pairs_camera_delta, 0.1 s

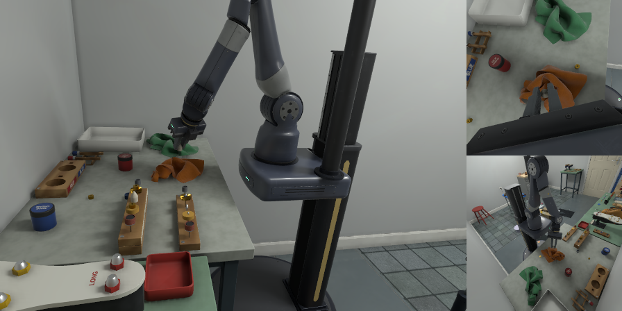R -187 -36 996, -40 61 69, 78 -16 60, 16. Base. Camera 1242, 8 -94 -35

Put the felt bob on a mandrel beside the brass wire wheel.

position x=+11 y=+25 z=-59 rotation rx=+0.9 ry=-10.6 rz=-3.9 grip=-6 | base forward=+0 left=+0 turn_left=+0.0
